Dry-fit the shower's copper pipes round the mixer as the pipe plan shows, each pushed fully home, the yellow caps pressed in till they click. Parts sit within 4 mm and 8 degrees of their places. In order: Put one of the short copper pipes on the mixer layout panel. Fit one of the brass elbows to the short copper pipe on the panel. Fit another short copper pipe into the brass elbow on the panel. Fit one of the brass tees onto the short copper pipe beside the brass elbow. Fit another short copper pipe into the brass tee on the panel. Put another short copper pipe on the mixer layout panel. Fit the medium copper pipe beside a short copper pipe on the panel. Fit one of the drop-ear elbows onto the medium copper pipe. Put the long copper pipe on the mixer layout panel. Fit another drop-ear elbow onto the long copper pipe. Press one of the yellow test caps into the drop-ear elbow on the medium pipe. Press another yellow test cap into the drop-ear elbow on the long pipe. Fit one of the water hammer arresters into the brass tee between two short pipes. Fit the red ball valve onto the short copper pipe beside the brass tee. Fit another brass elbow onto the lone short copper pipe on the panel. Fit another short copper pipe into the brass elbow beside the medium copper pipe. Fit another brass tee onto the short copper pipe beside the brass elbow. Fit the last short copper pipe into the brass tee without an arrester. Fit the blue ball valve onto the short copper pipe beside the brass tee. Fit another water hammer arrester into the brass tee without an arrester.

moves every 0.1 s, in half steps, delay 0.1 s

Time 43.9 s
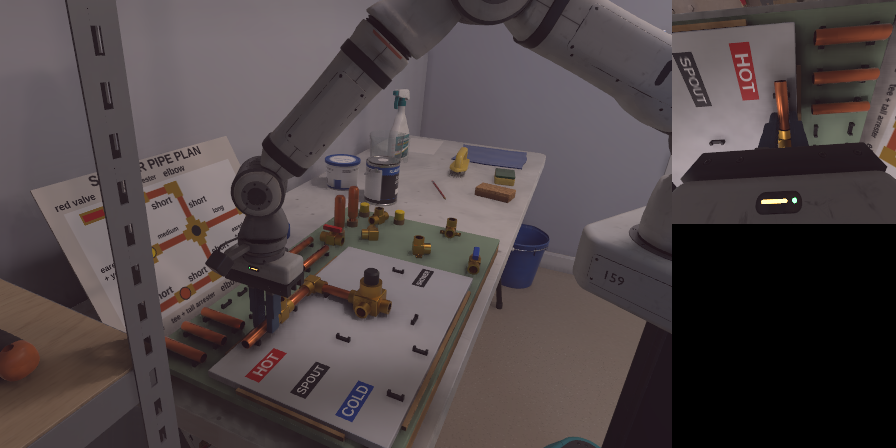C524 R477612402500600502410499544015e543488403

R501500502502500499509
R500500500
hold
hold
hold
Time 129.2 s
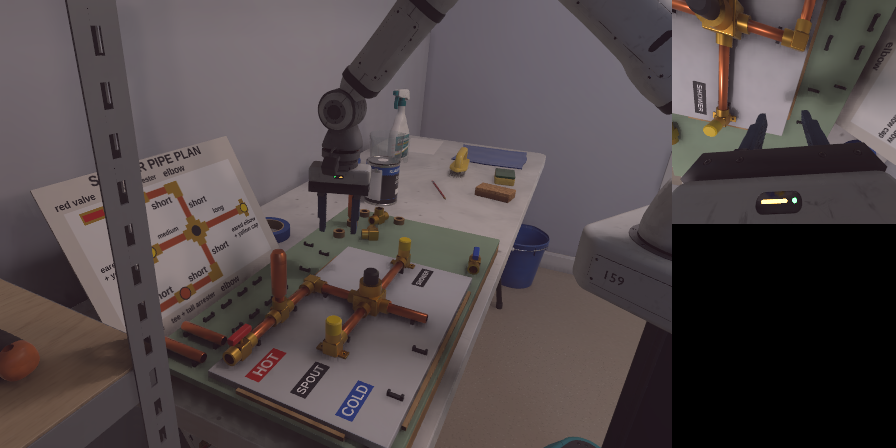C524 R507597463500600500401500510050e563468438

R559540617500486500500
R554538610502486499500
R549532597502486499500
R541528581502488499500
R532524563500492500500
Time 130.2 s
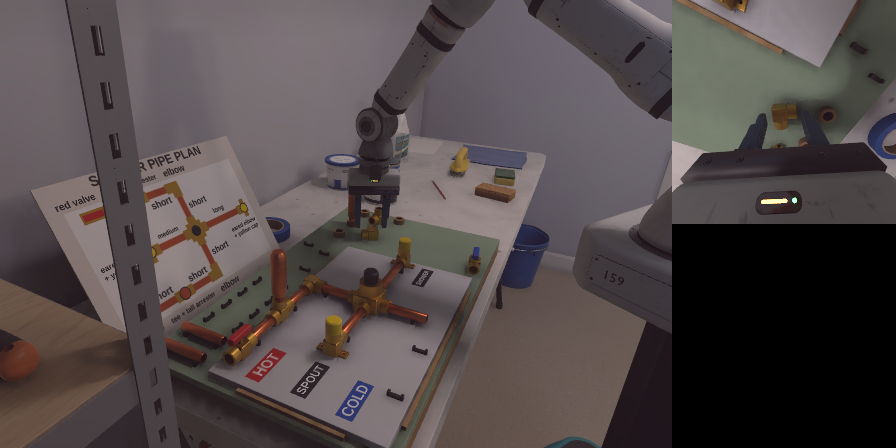C524 R524609495500600501400500496050e569478458

R500500500
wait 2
R500514500500498500500
R500528500
R500532500
R500524500
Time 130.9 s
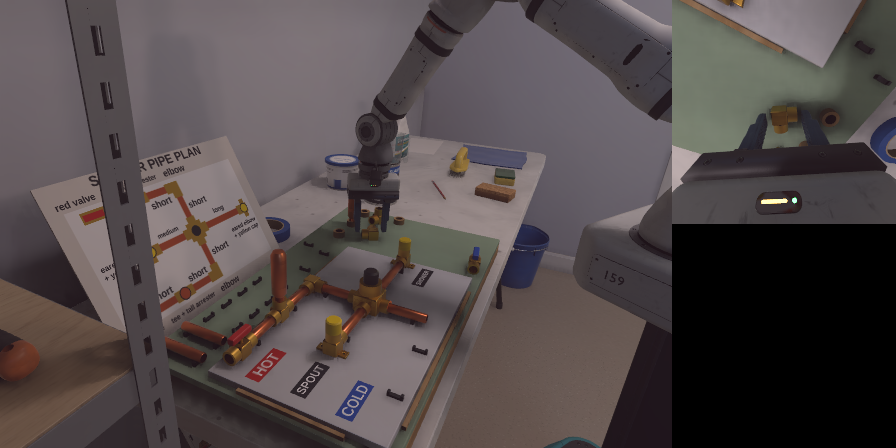C524 R524614495501600501400501495050e567481460

R500514500
hold
hold
R500500500500500500460
R500500500500500500460
R500500500500500500460
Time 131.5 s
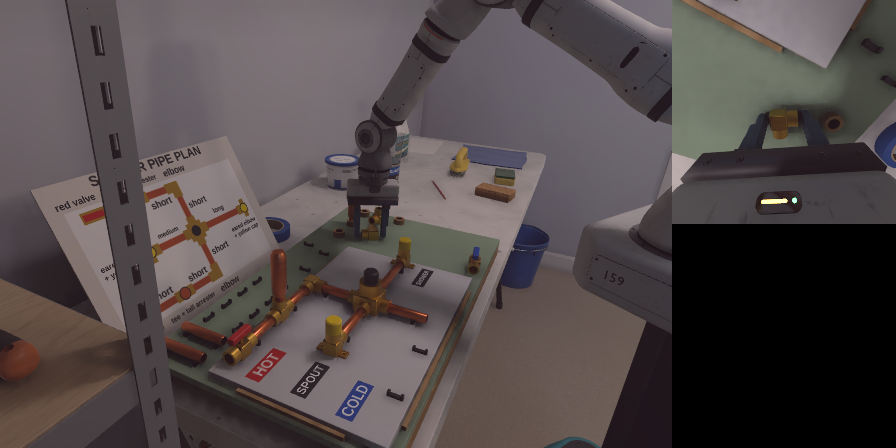C524 R523615495500600501400500495050e567482460

R500498500500500500460
R500498500500500500461
hold
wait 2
R502486495500498500500
R503472486500496500500
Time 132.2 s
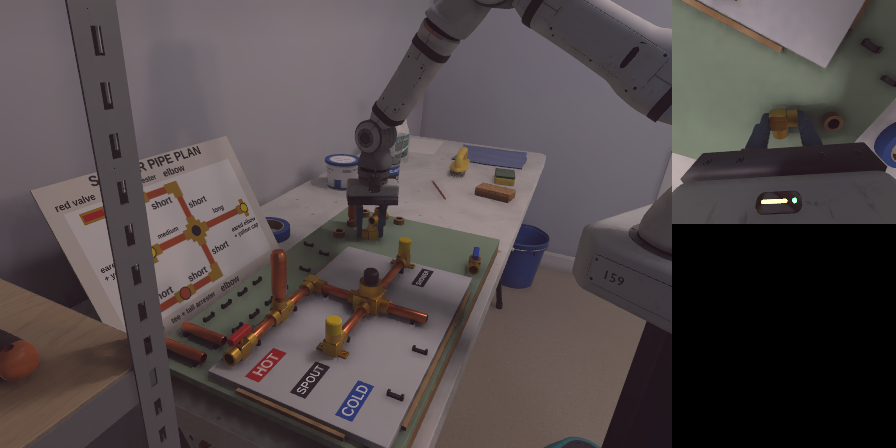C524 R523615495500600501400501495038e567481460

R510452460500486500500
R518440433500478500500
R522430406500470500500
R527428391498464501500
R529430384497462499500
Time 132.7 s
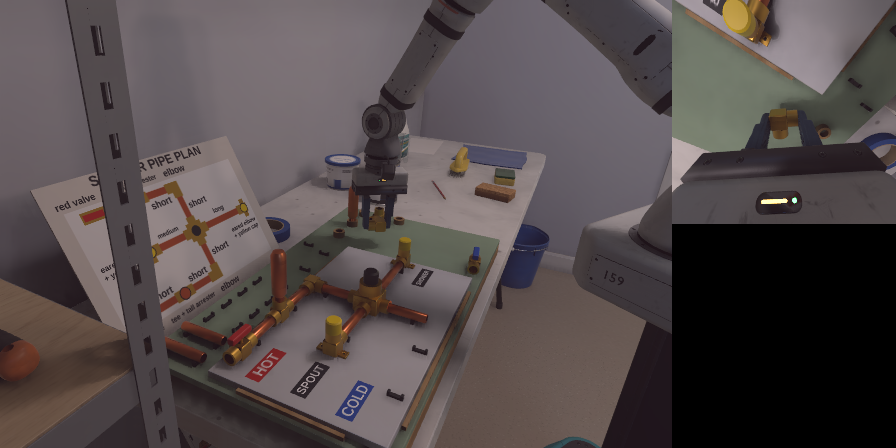C524 R527602481500600501402500478038e572465447

R531438384497462499500
R531460377499460498500
R532484370500458500500
R533508366500456500500
R535520367497456499500
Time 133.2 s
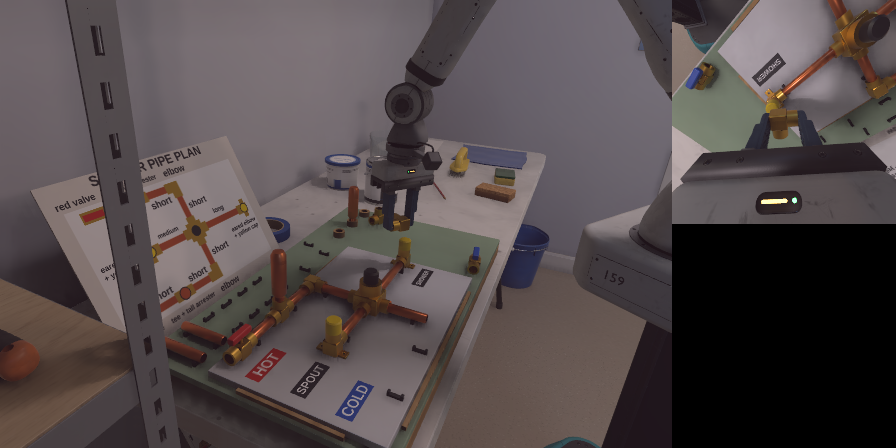C524 R535592450500600501416500446038e578452429

R535526367497456499500
R534528368497456499500
R533528372498458501500
R530528382498460501500
R527528400500468500500
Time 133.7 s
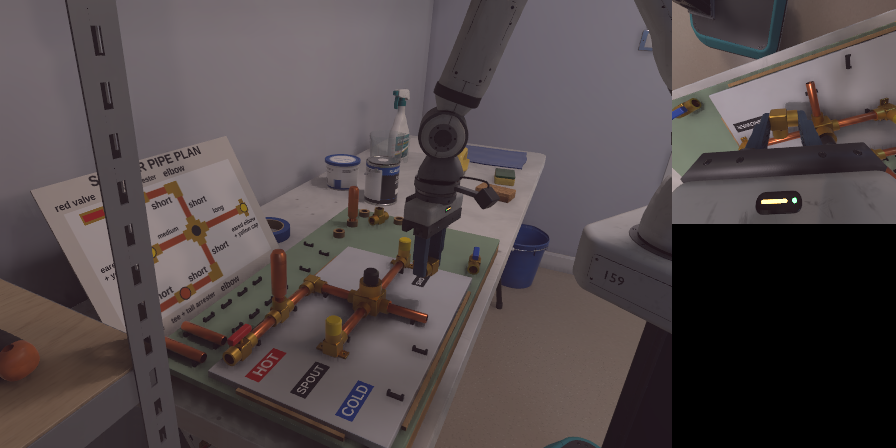C524 R544598418500600500441500419038e574452412

R520532422500474500500
R510546453498484501500
R505556479
R500548494
R499532498500500500500
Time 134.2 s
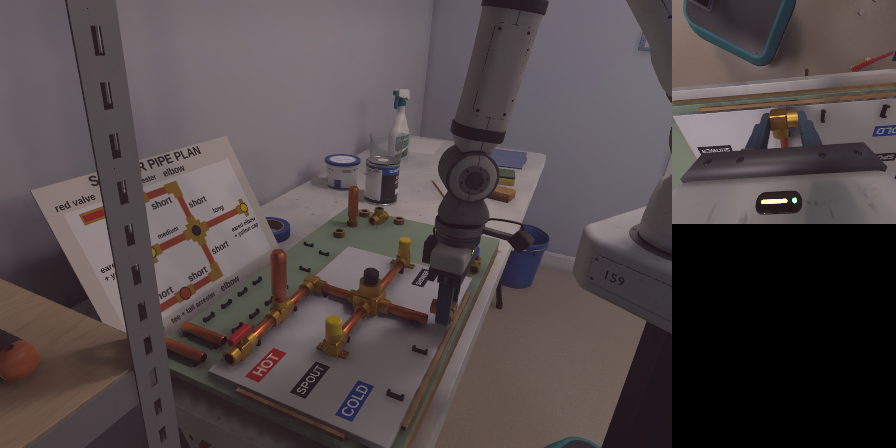C524 R547609404500600500455500411038e564459405

R500516500
R501510502
R500504500
hold
hold
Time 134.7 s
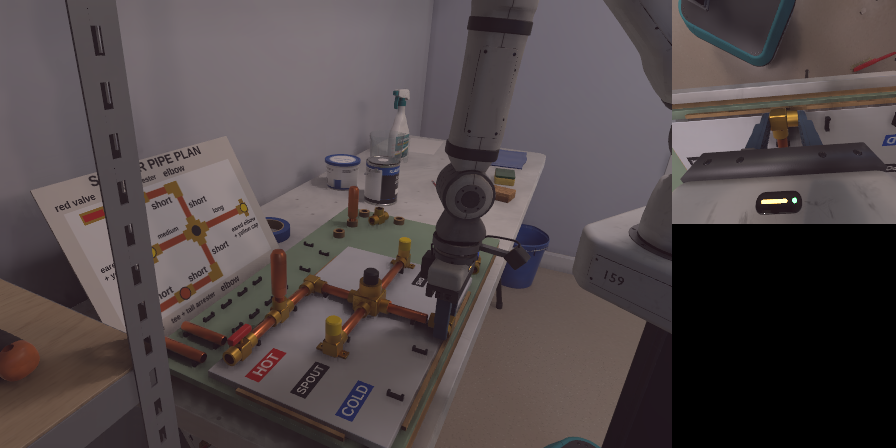C524 R547612404500600500455500411038e562461405

hold
hold
R498502501
R494500502
R491500504
R489502504
